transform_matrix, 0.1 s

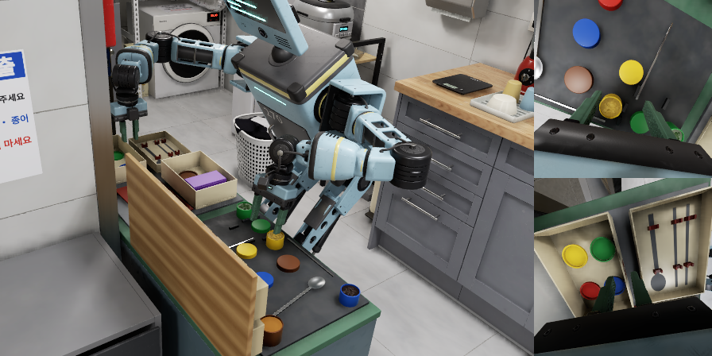R 543 -259 104, -1 0 -100, -100 1 1, 28. L 430 346 85, 24 4 -97, 20 -98 0, 73. Base. Camera 1186 1276 903, -54 -68 -49, -80 59 8
right matrix: -0.006 -1.000 -0.006 0.543 -1.000 0.006 -0.001 -0.259 0.001 0.006 -1.000 0.104; gripper: 0.028
left matrix: 0.950 0.202 0.238 0.430 0.197 -0.979 0.044 0.346 0.242 0.005 -0.970 0.085; gripper: 0.073
base: 0.000 0.000 0.000

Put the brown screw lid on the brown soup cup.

right matrix: -0.007 -1.000 -0.005 0.544 -1.000 0.007 0.000 -0.259 0.000 0.005 -1.000 0.104
left matrix: 0.947 0.236 0.217 0.426 0.230 -0.972 0.055 0.405 0.224 -0.002 -0.975 0.077
